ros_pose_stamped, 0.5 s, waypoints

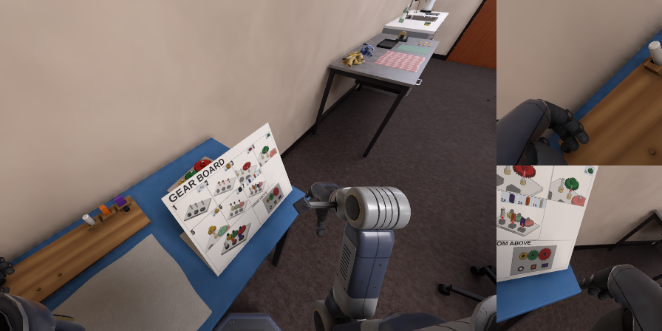R 387 -181 1010, 0 0 -100, 100 0 0, 96, tips 15 -12 123, 21 106 124, 4 106 125, -13 107 122, -28 104 102. L 233 612 936, 0 0 -100, -77 -64 0, 33, tips 15 -23 124, 24 -71 125, 6 -71 125, -10 -40 66, -21 -39 60. Base. Head 0 46. Camera 112 2 1477, 70 0 -72, 0 -100 0
right_pose: {position: {x: 0.3866, y: -0.1811, z: 1.0103}, orientation: {x: -0.707, y: -0.707, z: 0.001, w: 0.000}}
right_gripper: {position: 0.0960}
right_thumb: {thumb_x: 0.0150, thumb_y: -0.0120, thumb_z: 0.1231}
right_index: {index_x: 0.0211, index_y: 0.1056, index_z: 0.1242}
right_middle: {middle_x: 0.0039, middle_y: 0.1063, middle_z: 0.1253}
right_ring: {ring_x: -0.0125, ring_y: 0.1067, ring_z: 0.1216}
right_little: {little_x: -0.0282, little_y: 0.1043, little_z: 0.1022}
left_pose: {position: {x: 0.2329, y: 0.6120, z: 0.9363}, orientation: {x: 0.905, y: -0.425, z: 0.001, w: 0.000}}
left_gripper: {position: 0.0332}
left_thumb: {thumb_x: 0.0151, thumb_y: -0.0227, thumb_z: 0.1244}
left_index: {index_x: 0.0237, index_y: -0.0707, index_z: 0.1254}
left_middle: {middle_x: 0.0063, middle_y: -0.0710, middle_z: 0.1254}
left_ring: {ring_x: -0.0095, ring_y: -0.0399, ring_z: 0.0661}
left_little: {little_x: -0.0206, little_y: -0.0392, little_z: 0.0596}
base: {forward: 0.0000, left: 0.0000, turn_left: 0.000}
head: {pan: 0.002, tilt: 0.799}

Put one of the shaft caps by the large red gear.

right_pose: {position: {x: 0.3870, y: -0.1809, z: 1.0102}, orientation: {x: -0.707, y: -0.707, z: 0.001, w: 0.000}}
left_pose: {position: {x: 0.1964, y: 0.6434, z: 0.8928}, orientation: {x: 0.907, y: -0.421, z: 0.001, w: 0.001}}
left_gripper: {position: 0.0329}
left_thumb: {thumb_x: 0.0150, thumb_y: -0.0232, thumb_z: 0.1245}
left_index: {index_x: 0.0237, index_y: -0.0706, index_z: 0.1254}
left_middle: {middle_x: 0.0063, middle_y: -0.0705, middle_z: 0.1256}
left_ring: {ring_x: -0.0096, ring_y: -0.0399, ring_z: 0.0663}
left_little: {little_x: -0.0208, little_y: -0.0390, little_z: 0.0593}
